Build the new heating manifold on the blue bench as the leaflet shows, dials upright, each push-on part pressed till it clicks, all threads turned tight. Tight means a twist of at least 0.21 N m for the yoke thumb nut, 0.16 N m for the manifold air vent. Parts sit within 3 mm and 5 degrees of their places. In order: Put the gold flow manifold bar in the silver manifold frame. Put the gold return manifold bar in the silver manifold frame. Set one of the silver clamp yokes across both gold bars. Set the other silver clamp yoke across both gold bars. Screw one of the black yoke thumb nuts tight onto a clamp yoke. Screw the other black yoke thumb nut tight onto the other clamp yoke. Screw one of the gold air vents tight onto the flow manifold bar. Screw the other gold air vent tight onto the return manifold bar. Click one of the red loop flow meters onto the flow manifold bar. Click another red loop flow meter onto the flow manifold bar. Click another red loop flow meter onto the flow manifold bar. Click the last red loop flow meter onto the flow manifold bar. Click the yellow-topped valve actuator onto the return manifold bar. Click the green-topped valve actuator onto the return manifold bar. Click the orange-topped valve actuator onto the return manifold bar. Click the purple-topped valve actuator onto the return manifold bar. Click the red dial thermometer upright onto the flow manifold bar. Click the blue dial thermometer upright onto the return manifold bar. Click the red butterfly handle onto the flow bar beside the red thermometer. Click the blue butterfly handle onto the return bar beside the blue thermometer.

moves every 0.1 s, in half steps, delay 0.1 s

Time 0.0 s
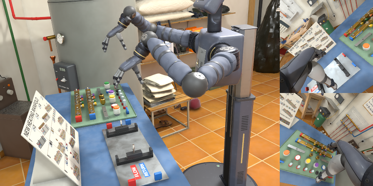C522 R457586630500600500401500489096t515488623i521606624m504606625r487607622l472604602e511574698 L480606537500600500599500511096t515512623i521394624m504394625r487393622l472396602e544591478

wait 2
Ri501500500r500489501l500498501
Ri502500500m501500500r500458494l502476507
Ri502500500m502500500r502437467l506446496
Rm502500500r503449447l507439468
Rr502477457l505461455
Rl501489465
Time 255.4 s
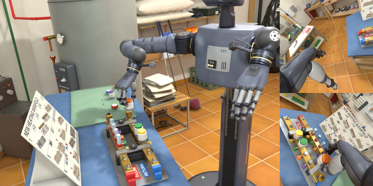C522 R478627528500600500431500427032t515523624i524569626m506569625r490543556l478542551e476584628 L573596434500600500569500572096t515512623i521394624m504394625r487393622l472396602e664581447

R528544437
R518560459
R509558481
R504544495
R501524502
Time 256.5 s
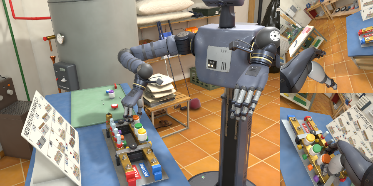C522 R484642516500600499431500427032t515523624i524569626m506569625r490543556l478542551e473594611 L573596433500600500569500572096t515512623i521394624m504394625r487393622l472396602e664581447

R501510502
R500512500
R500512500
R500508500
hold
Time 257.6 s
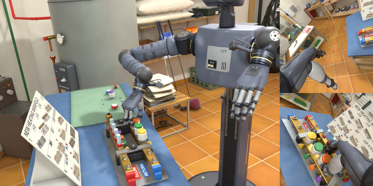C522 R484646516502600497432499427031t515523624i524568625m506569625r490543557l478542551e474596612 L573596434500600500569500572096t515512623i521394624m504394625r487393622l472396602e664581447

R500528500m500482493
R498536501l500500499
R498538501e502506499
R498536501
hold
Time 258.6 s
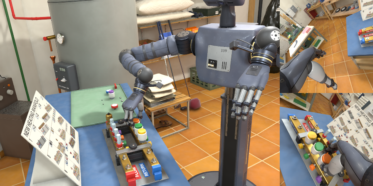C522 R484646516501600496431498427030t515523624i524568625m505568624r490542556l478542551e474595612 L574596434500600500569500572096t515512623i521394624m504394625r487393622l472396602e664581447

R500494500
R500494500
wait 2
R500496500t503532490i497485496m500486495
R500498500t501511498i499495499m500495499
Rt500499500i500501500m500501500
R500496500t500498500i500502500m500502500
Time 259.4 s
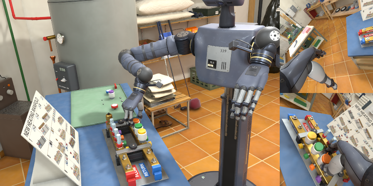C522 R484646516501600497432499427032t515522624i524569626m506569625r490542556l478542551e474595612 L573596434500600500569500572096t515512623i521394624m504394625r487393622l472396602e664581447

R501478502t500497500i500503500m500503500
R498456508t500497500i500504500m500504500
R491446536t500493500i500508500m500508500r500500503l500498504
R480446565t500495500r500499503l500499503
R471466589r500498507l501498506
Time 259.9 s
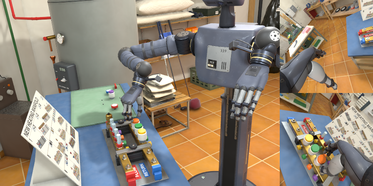C522 R483638518501600497431499427042t515517624i524574626m506574625r490542556l478541551e474591616 L573596433500600500569500572096t515512623i521394624m504394625r487393622l472396602e664581447

R467486601m501501500r500499504l500499503
R466502604502500499500i499500500
R466512604r500500502l500500502
R468516603t500501500
R468516603501500502500r500500502
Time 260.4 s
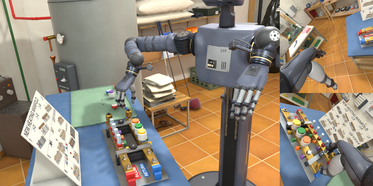C522 R474634545502600497431499427050t515514624i524579626m507578625r490541562l478539557e484583645 L573596434500600500569500572096t515512623i521394624m504394625r487393622l472396602e664581447

R466514604r500500502l501500502
R466514604
R466516604502500499500e575464565
R466516604r500499501
R465514602
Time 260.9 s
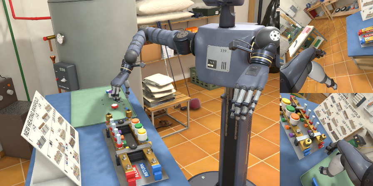C522 R465639573501600498431499427049t515515624i523578626m507578625r490541565l479539559e504572667 L573596434500600500569500572096t515512623i521394624m504394625r487393622l472396602e664581447

R464516605
R466516604501500502500e555470526
R466516604e546480519
R466514604e540490516
R466514604e534502515
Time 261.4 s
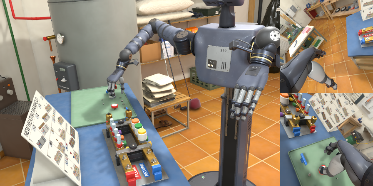C522 R456643601500600498431499427049t515515624i523578626m507578625r490540566l479539560e520564676 L573596434500600500569500572096t515512623i521394624m504394625r487393622l472396602e664581447

R465516602503500501500e530516515
R465516602e528530516
R467516601e522534513
R469516597
R471518592
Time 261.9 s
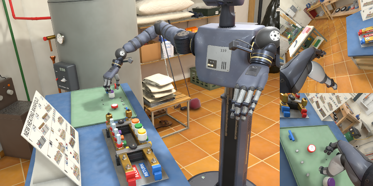C522 R447647630500600499431499428049t515515624i523578626m507578625r490540566l479539560e528569680 L573596434500600500569500572096t515512623i521394624m504394625r487393622l472396602e664580447

R473518584
R478520562
R487520540
R493512520
R499504505
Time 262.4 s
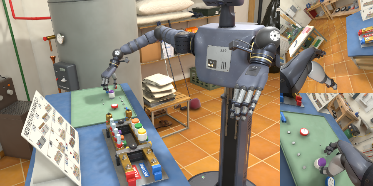C522 R441652649500600499431500427049t515515624i523578626m507578625r490540566l479539560e528576681 L573596434500600500569500572096t515512623i521394624m504394625r487393622l472396602e664580447

hold
hold
R499516498
R499532498
R500538500
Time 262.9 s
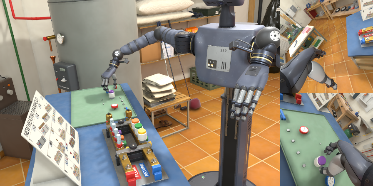C522 R440654650500600500431500427049t515515624i523578626m507578625r490540566l479539560e527577680 L573596434500600500569500572096t515512623i521394624m504394625r487393622l472396602e664580447

R502534499
R502520499
hold
hold
Rt500504500i500495500m500496500
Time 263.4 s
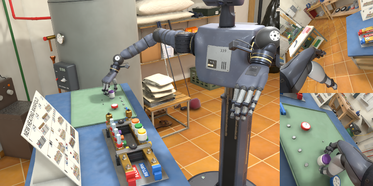C522 R441661649500600499431500427049t515515624i523578626m507578625r490540566l479539560e526580680 L573596434500600500569500572096t515512623i521394624m504394625r487393622l472396602e664580447

Rt500505500m500495500
Rt500505500i500495500m500495500
Rt500504500i500494500m500495500
R501498502t500504500i500494500m500495500
Rt499504500i500494500m500495500
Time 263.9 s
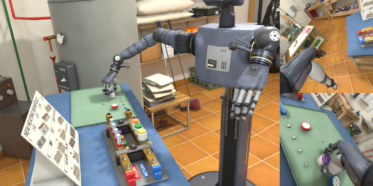C522 R441661649500600499431500427036t516520624i523571626m507572625r490540566l479539560e526580680 L573596434500600500569500572096t515512623i521394624m504394625r487393622l472396602e664580447

Rt499500500i500499500m500495500
Rt500506499i500497499m500498499r500500499
Rt501514497i499494498m500496498r500500497l500500497
Rt502520495i499492498m499494497
R499496498t502518496i499492498m499493497r500500497
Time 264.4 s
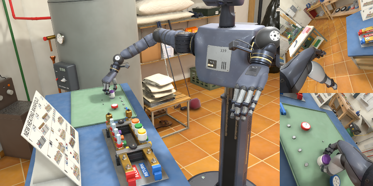C522 R441661650500600500431500427033t515522624i524568625m507570625r490540564l479539558e526580680 L573596434500600500569500572096t515512623i521394624m504394625r487393622l472396602e664580447

R501482495t502518496i499490498m500491497r500500497l501501498
R504466484r500500497l501501498
R516462456r500500497l501501498
R526464426r500500497l500500498
R530466410
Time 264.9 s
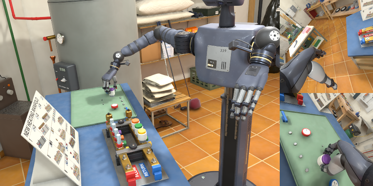C522 R443654643500600500431500427032t515522624i524568626m507569625r491540560l479540555e527576680 L573596434500600500569500572096t515512623i521394624m504394625r487393622l472396602e664580447

R532470404r500501498l500500498
R532474402
R532474402
R532474402500500500500m499492498r499501499l500501499
R532474402e472478484
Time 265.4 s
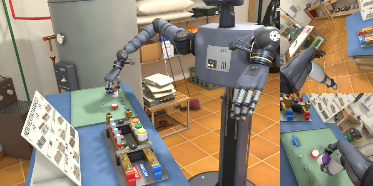C522 R451646617500600500431500427032t515522624i524568626m507569625r491541558l479540552e524564678 L573596434500600500569500572096t515512623i521394624m504394625r487393622l472396602e664580447

R532474402e471498487
R532474402r500501499l500501499e466512485
R532474402e460522484
R531474403
R531474403
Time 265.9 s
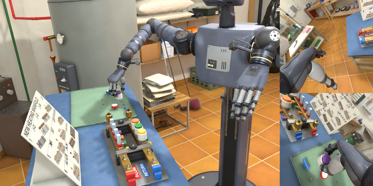C522 R460639590500600500431500427032t515522624i524568626m506569625r490542556l478542551e515563674 L573596434500600500569500572096t515512623i521394624m504394625r487393622l472396602e664581447

R532474402
R531474400
R532474402
R532474402
R532474402
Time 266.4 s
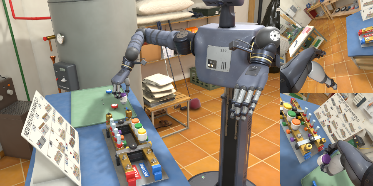C522 R469632563500600500431500427032t515522624i524568626m506569625r490542556l478542551e498574663 L573596434500600500569500572096t515512623i521394624m504394625r487393622l472396602e664581447

R532476402
R533482403e435540399
R532496404e444532394
R529512411
R524538430
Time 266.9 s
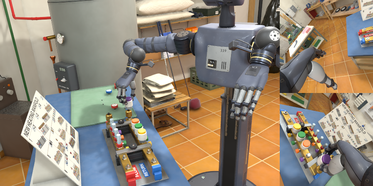C522 R477629537500600500431500427032t515522624i524568626m506569625r490542556l478542551e480586637 L573596434500600500569500572096t515512623i521394624m504394625r487393622l472396602e664580447

R517558450
R509558476
R503544494
R501524502
hold
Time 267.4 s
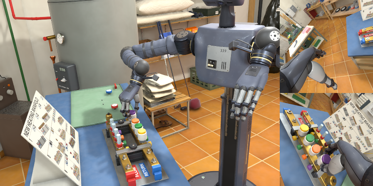C522 R480641528500600500431500427032t515522624i524568626m506569625r490542556l478542551e476594624 L573596434500600500569500572096t515512623i521394624m504394625r487393622l472396602e664580447

R500500500
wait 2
R502502499
R503506498498500501500
R503508498
R502510499
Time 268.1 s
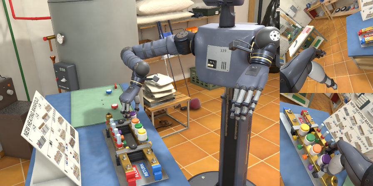C522 R480642527500600500431499427032t515522624i524568626m506569625r490542556l478542551e476595624 L573596434500600500569500572096t515512623i521394624m504394625r487393622l472396602e664580447

R500512500
R500512500
R500508500
hold
hold
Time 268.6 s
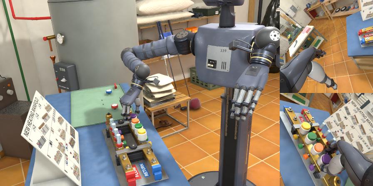C522 R480645527500600499431499427032t515522624i524568626m506569625r490542556l478542551e476596624 L573596434500600500569500572096t515512623i521394624m504394625r487393622l472396602e664580447

hold
R500502500t503528492i498485495m500487495r500501500l500499500
R500506500t504539485i497479493m500482492
R500514500t504540484m500481492
R500522500t505541483i497479492m499481492
R500530500i497479493
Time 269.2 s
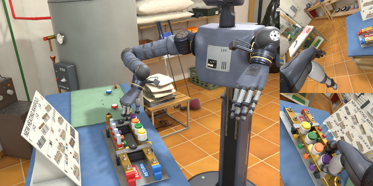C522 R480646527499600499431498427030t515523624i523567625m507568625r490543556l478541551e476596624 L574595434500600500569500572096t515512623i521394624m504394625r487393622l472396602e664580447

R498536501t504540484i498479493
R498538501
R498538501
hold
R498534501
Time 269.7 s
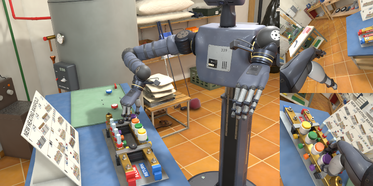C522 R480647527498600498431497428030t514522624i525566625m506568624r490543556l478541551e477597624 L574595434500600500570500572096t515512623i521394624m504394625r487393622l472396602e664580447

R498524501
R498512501
R498502501
R500494500
R500494500
